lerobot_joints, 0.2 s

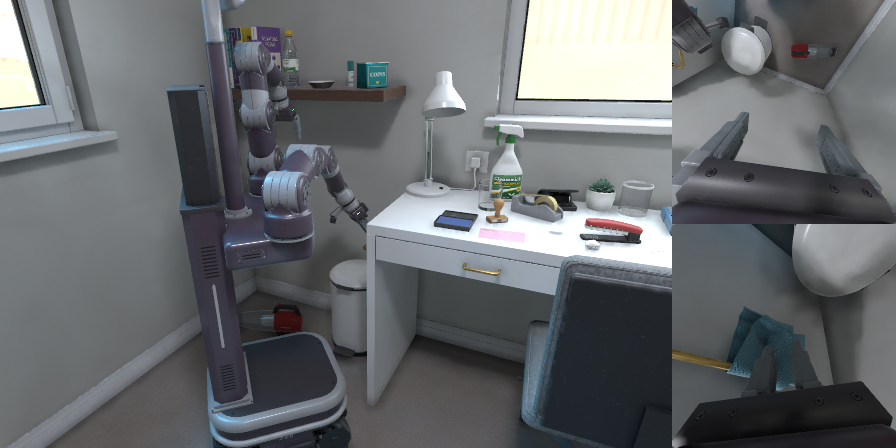R joints -60 74 15 44 -46 48 91, 450 239 607, 53 -15 -83, 3 99 -16, 25. L joints 67 -13 -5 130 4 51 -13, 180 440 972, 16 25 -95, -83 56 1, 94. Torso joints 516. Camera -105 -1194 1252, 26 89 -37, 96 -29 -3
{"right_j1.pos": -59.6, "right_j2.pos": 73.9, "right_j3.pos": 15.2, "right_j4.pos": 43.5, "right_j5.pos": -46.2, "right_j6.pos": 48.3, "right_j7.pos": 90.7, "right_grip.pos": 26, "left_j1.pos": 66.9, "left_j2.pos": -13.4, "left_j3.pos": -4.7, "left_j4.pos": 130.0, "left_j5.pos": 3.9, "left_j6.pos": 51.0, "left_j7.pos": -13.3, "left_grip.pos": 100, "t1.pos": 516.2}

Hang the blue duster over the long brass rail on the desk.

{"right_j1.pos": -59.6, "right_j2.pos": 73.9, "right_j3.pos": 15.2, "right_j4.pos": 43.5, "right_j5.pos": -46.2, "right_j6.pos": 48.3, "right_j7.pos": 90.7, "right_grip.pos": 26, "left_j1.pos": 66.9, "left_j2.pos": -13.3, "left_j3.pos": -4.7, "left_j4.pos": 130.0, "left_j5.pos": 3.9, "left_j6.pos": 51.0, "left_j7.pos": -13.3, "left_grip.pos": 100, "t1.pos": 516.2}
